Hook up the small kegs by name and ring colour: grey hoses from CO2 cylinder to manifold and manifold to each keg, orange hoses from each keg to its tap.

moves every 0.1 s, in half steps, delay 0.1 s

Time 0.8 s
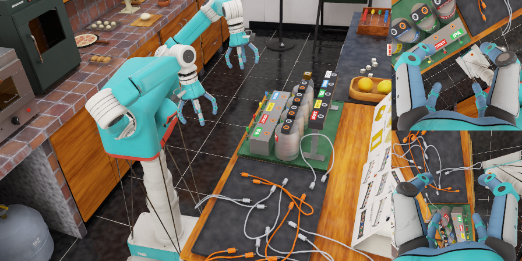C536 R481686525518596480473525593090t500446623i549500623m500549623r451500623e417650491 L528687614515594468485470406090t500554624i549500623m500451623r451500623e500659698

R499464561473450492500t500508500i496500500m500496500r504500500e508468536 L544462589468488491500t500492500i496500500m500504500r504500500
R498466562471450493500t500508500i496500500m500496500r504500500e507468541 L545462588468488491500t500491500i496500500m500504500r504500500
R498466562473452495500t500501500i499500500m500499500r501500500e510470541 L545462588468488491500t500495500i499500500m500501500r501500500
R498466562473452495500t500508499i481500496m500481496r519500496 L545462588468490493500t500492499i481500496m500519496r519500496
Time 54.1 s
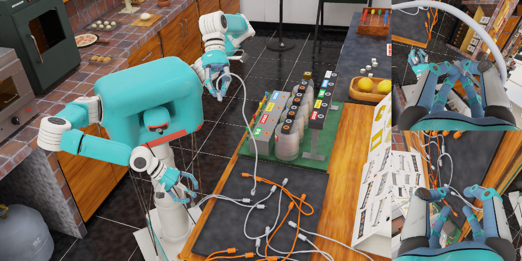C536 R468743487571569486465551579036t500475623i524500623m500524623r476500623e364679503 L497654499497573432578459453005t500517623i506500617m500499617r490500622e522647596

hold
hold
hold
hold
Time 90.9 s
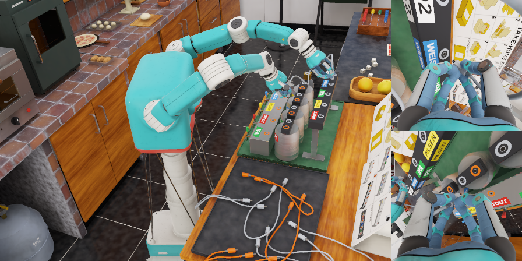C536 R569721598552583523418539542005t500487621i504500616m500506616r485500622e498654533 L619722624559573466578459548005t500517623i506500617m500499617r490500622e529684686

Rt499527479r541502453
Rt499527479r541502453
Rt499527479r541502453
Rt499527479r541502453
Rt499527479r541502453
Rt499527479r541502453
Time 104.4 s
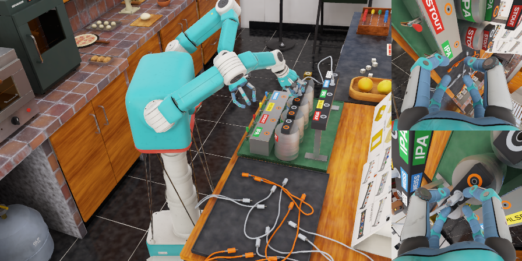C536 R587736625554583511427539556034t500476623i523500623m500523623r475500623e511671569 L529735606542572445590460517036t500525623i525500623m500476623r475500623e518663699

R496488499i501500500
R483474495
R468456493
R454434491
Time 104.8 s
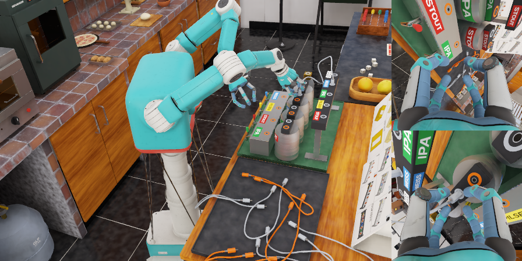C536 R585734625554583511427539556036t500476623i524500623m500525623r475500623e510669567 L529735606542572445590460517036t500525623i525500623m500476623r475500623e518663699

R446418489
R441410488
R439412481502502504500
R438428461504504514500
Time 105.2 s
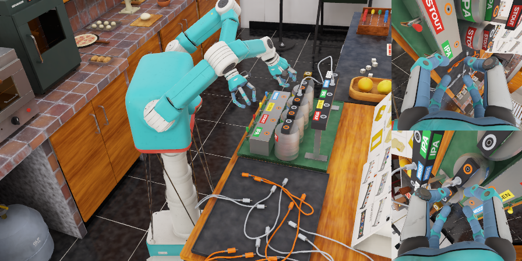C536 R574717623554583512427540556036t500476623i525500623m500525623r475500623e502656561 L529735606542572445590460517036t500525623i525500623m500476623r475500623e518663699

R442454438508506524500
R451488417513510536500
R457512403515512546500
R461520399513514549500
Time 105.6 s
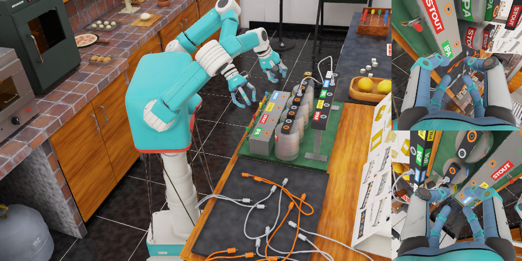C536 R561708610540590515425523562036t500476623i525500623m500525623r475500623e497650545 L529735606542572445590460517036t500525623i525500623m500476623r475500623e518663699

R463520400510514549500
R460520400509514548500e496526429
R461520399507516549500
R461522399504516549500
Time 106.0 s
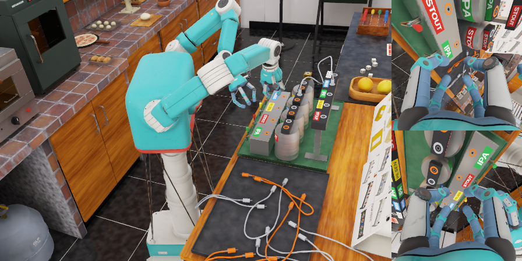C536 R551714585503598522431486571036t500476623i525500623m500525623r475500623e497657523 L529735606542572445590460517036t500525623i525500623m500476623r475500623e518663699

R462526402503514548500
R462532405501514547500
R465546410498512544500
R470564422495510539500
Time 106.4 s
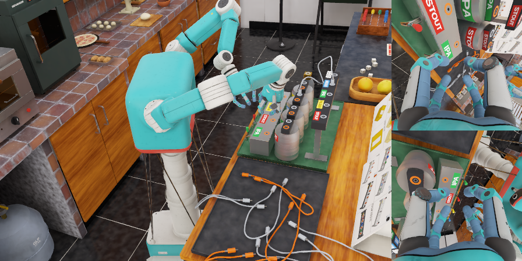C536 R542721564471592526449462577036t500476623i525500623m500525623r475500623e497666512 L529735606542572445590460517036t500525623i525500623m500476623r475500623e518663699

R473580434495508533500
R475588443496506529500
R477594448496506526500e518548486
R477596450497506524500e521550492
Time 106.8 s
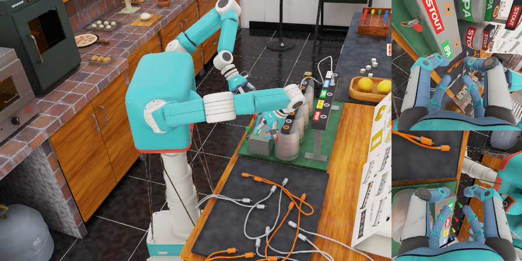C536 R537736551452584526463454581036t500476623i525500623m500525623r475500623e499674508 L529735606542572445590460517036t500525623i525500623m500476623r475500623e518663699

R477592453496506523500
R475588459494504522500
R473580468495502517500
R471562485498502511500
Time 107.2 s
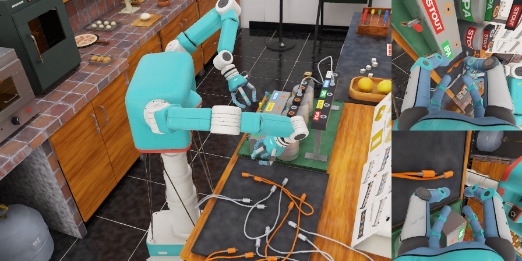C536 R532757540439575525475451584036t500476623i525500623m500525623r475500623e503685506 L529735606542572445590460517036t500525623i525500623m500476623r475500623e518663699

R473540497
R483518501
hold
hold
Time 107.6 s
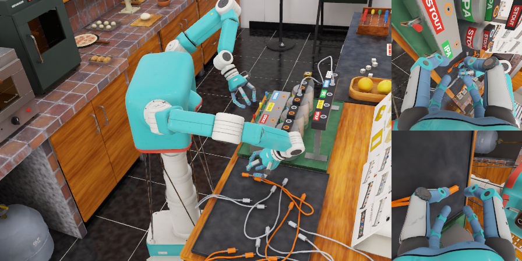C536 R527767538435572525478451584036t500476623i525500623m500525623r475500623e504691505 L529735606542572445590460517036t500525623i525500623m500476623r475500623e518663699

hold
hold
R516492488499504501500
R534486474497510500500
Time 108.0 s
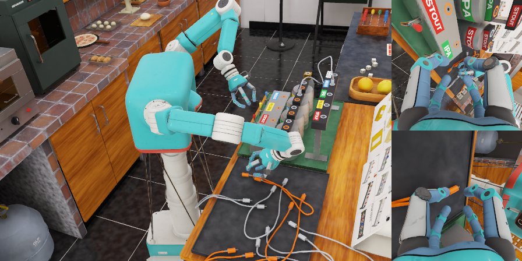C536 R527767538435572525479451584036t500476623i525500623m500525623r475500623e504691505 L529735606542572445590460517036t500525623i525500623m500476623r475500623e518663699

R546484466497512500500
R546486463497512500500
R530500473497512500500
R510514485497510500500
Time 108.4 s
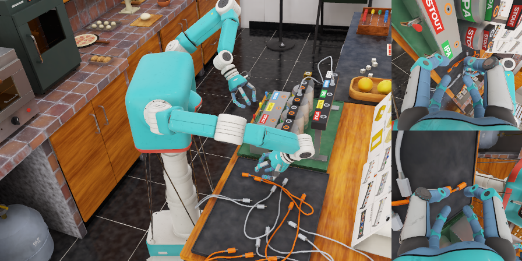C536 R536765531437572529486452587036t500476623i525500623m500525623r475500623e506694507 L529735606542572445590460517036t500525623i525500623m500476623r475500623e518663699

R501512493
hold
hold
hold
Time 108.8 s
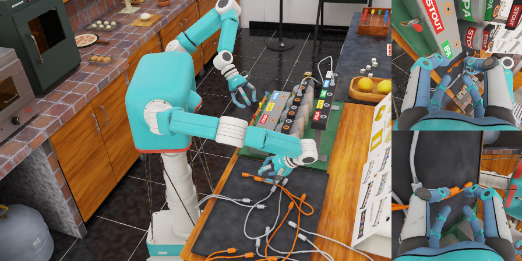C536 R538767529438572531490453588036t500476623i525500623m500525623r475500623e507696507 L529735606542572445590460517036t500525623i525500623m500476623r475500623e518663699

R485510514501502499500
R472522526503506497500
R468528530503508497500
R470530527503506497500
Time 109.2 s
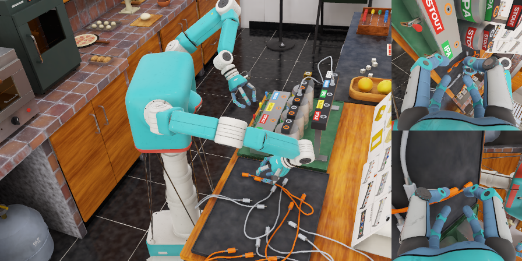C536 R534771533440573534492452588036t500476623i525500623m500525623r475500623e505696504 L529735606542572445590460517036t500525623i525500623m500476623r475500623e518663699

R481526518
R493518505
R497510500
hold
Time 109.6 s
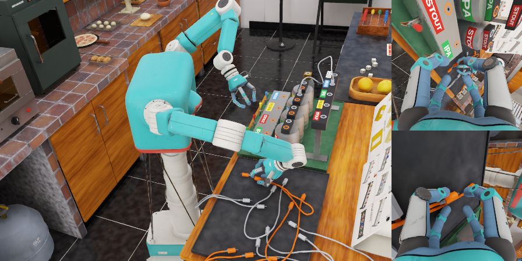C536 R531776536441573535493452587035t500476623i525500623m500525623r476500623e504698504 L529735606542572445590460517036t500525623i525500623m500476623r475500623e518663699

Rt500499501
hold
Rt500502501i496500500m500497500r503500500
R499504501t500511500i488500500m500489500r511500500
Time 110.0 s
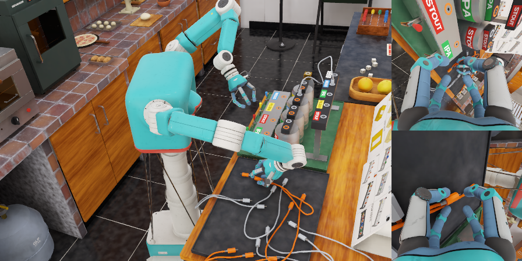C536 R531776536441573535493452587035t500476623i525500623m500525623r476500623e504698504 L529735606542572445590460517036t500525623i525500623m500476623r475500623e518663699

R499506501t500511500m500489500r511500500
R497506500t500504500i496500500m500495500r504500500
R496506499t500516491i478500487m500478488r523500487
Rt500528480i464500470m500464471r539500470
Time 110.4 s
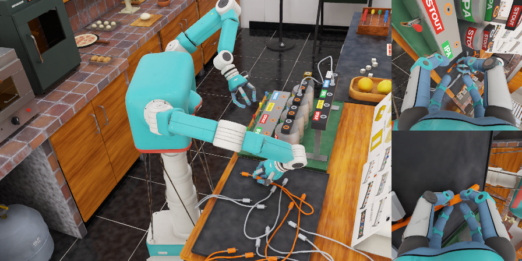C536 R532777536442573535493452587018t500484624i515500623m500516623r482500624e505698504 L529735606542572445590460517036t500525623i525500623m500476623r475500623e518663699

R494504498t500533473i461500460m500461461r544500458
Rt500533472i468500466r544500455
Ri469500467m500467466
Rt500531474i470500469m500468468r544500456
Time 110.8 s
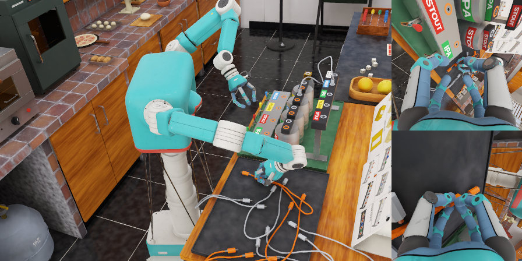C536 R532777536441573536493451587005t500488621i504500616m500506617r484500623e505698504 L529735606542572445590460517036t500525623i525500623m500476623r475500623e518663699

hold
hold
hold
Rt500531472i469500466m500467465r544500453
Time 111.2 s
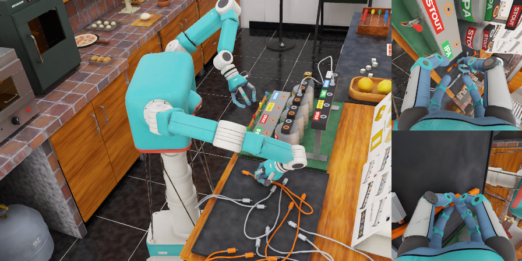C536 R532777536441573536493451587005t500488621i504500617m500506617r484500623e505698504 L529735606542572445590460517036t500525623i525500623m500476623r475500623e518663699

Rt500532472
hold
Rr545500452
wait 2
R501480496 L500498500507512493500
R509454492500500497500e497470503 L499496499513524485500
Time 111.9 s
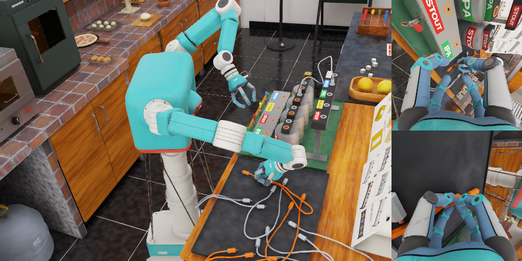C536 R532777536441573536493451587005t500488621i504500617m500506617r484500623e505698504 L529735606542572445590460517036t500525623i525500623m500476623r475500623e518663699

R518428495502498486500t500528475i471500469m500468469r544500455e483450493 L497494500517534481500
R521414500503494473500t500523482i476500478m500473477r541500464e468440482 L496494502521540476500
R519416506502490459500t500521485i478500482m500476481r539500469e455432476 L497492500521542473500
R518424510501488450500i478500481r539500468 L497494500521544473500
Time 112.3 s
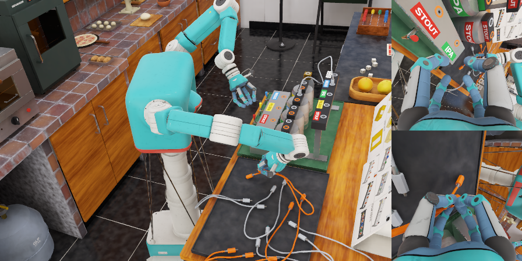C536 R536762535451580535483452586002t500491620i503500616m500506617r482500624e498685501 L529735606539574445583446485036t500525623i525500623m500476623r475500623e514657698

R516430515501486448500 L499494501521546473500e477470490
R516432515500484449500 L497494500521546473500
R515434513497486452500 L497494500520546472500
R513442512496488456500 L497496500520546472500
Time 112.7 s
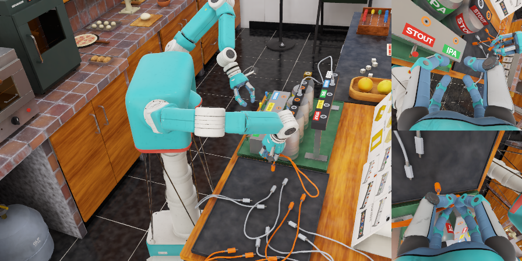C536 R541747538482593531457464583002t500491621i503500617m500506617r482500624e486674495 L529734606534575443559436451036t500525623i525500623m500476623r475500623e509651696

R510454509496490465500 L499494501520546472500e469468478
R507466507496492475500 L499494499517546472500
R502480504496496486500 L499494499517546472500e466468472
R500492503498498496500 L499494501517546472500
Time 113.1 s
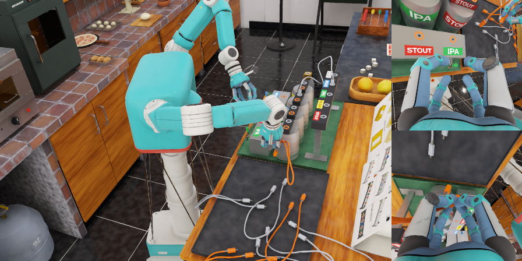C536 R544739540503596528444479580002t500491620i503500617m500506617r482500624e480671493 L529733606529576442524435428036t500525623i525500623m500476623r475500623e502644691

L497494500517546472500
R499498499 L497494500514546472500
L499494501513544474500
L499496501513538477500
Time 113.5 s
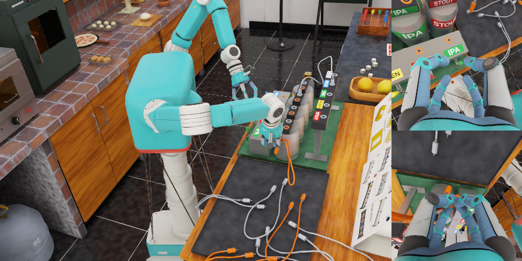C536 R544739540503596527444479580002t500491620i503500617m500506617r482500624e480671493 L529732606525577441483443419036t500525623i525500623m500476623r475500623e496639685

L499496499509530481500
L499496499505524486500
L500496503504512493500
hold
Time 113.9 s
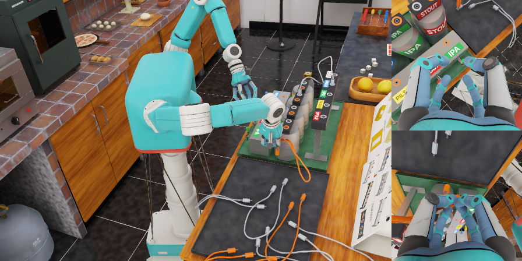C536 R544739540503596527444479580002t500491620i503500617m500506617r482500624e480671493 L529732606522577440460451422036t500525623i525500623m500476623r475500623e494639684

hold
L499498499500500500500
hold
hold
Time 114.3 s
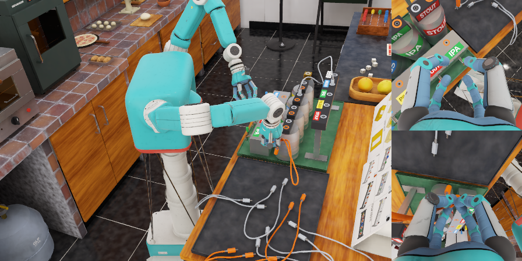C536 R544739540503596527444479580002t500491620i502500617m500506617r482500624e480671493 L529731606522578441458453422036t500525623i525500623m500476623r475500623e493638683

L497498500
R497498500
R499498501
hold
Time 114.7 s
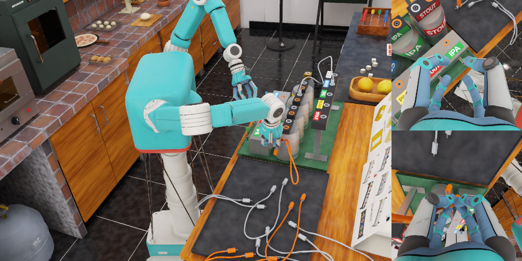C536 R544739540503596527444479580002t500491620i502500617m500506617r482500624e480671493 L529731606522578441459453422036t500525623i525500623m500476623r475500623e493638683

hold
hold
hold
hold
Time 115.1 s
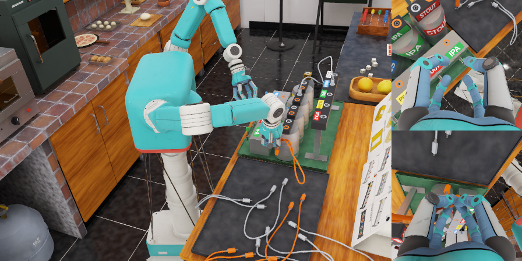C536 R544739540503596527444479580002t500491620i502500617m500506617r482500624e480671493 L529732606522578441459453422036t500525623i525500623m500476623r475500623e493638683

hold
hold
hold
B493500507
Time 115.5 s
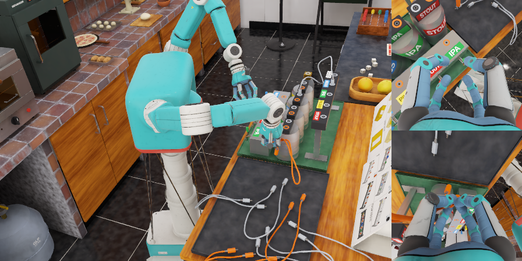C536 R544739540503596527444479580002t500491620i502500617m500506617r482500624e480671493 L529731606522578441459453422036t500525623i525500623m500476623r475500623e493638683

B481500519
B474500528
R490492502 B477501526
B488502518
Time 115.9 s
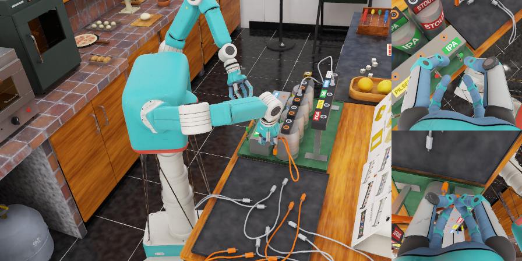C536 R538738545502596527440479577002t500491620i502500617m500506617r482500624e478671496 L521731611525577442462453421036t500525623i525500623m500476623r475500623e481638686

R508504499
hold
Rt500521484m500474479
R490492499
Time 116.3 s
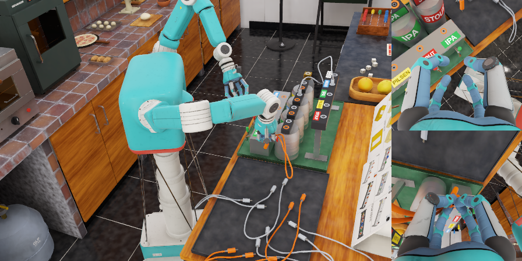C536 R541739548501596527438479576002t500491620i502500617m500506617r482500624e479671497 L521732613526578443464452420036t500525623i525500623m500476623r475500623e479638687

hold
hold
hold
hold
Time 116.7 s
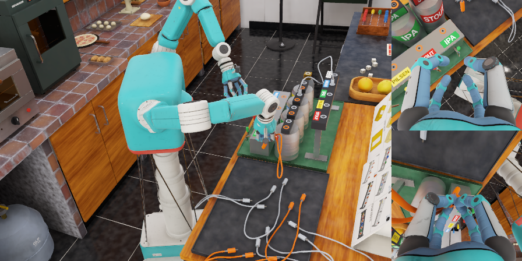C536 R540739548501596528438479576002t500491620i502500617m500506618r482500624e479671497 L520732613526578443464453420036t500525623i525500623m500476623r475500623e479638687

hold
B500500500
hold
hold
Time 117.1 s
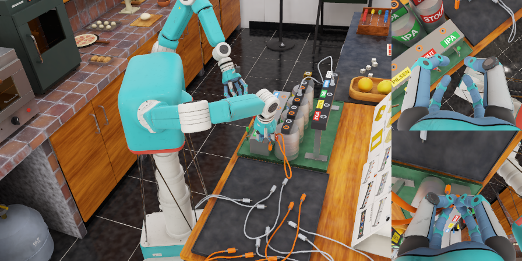C536 R539739548501596528438479576002t500491620i502500617m500506618r482500624e479671497 L520731613526578443464453420036t500525623i525500623m500476623r475500623e479638687

hold
hold
hold
hold
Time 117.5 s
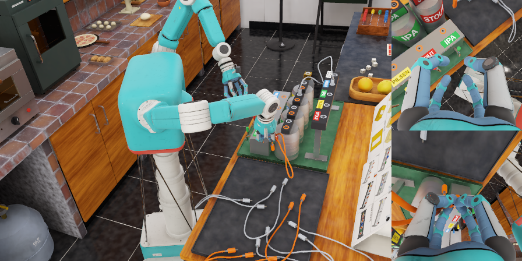C536 R539739548501596528438479576002t500491620i502500617m500506618r482500624e479671497 L520731613526578443464453420036t500525623i525500623m500476623r475500623e479638687

hold
hold
L501496496499500499500
L505496491497502495500
